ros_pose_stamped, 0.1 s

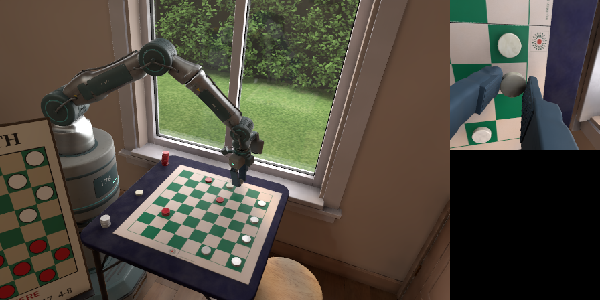R 686 166 761, 5 18 -98, 34 92 19, 29. Base. Camera 856 -852 1484, -21 84 -50, 96 28 7
pose: {position: {x: 0.6858, y: 0.1658, z: 0.7608}, orientation: {x: 0.175, y: 0.980, z: 0.095, w: 0.010}}
gripper: {position: 0.0288}
base: {forward: 0.0000, left: 0.0000, turn_left: 0.000}

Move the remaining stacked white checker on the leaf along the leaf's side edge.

pose: {position: {x: 0.7285, y: 0.1628, z: 0.7490}, orientation: {x: 0.175, y: 0.982, z: 0.073, w: 0.010}}
gripper: {position: 0.0192}
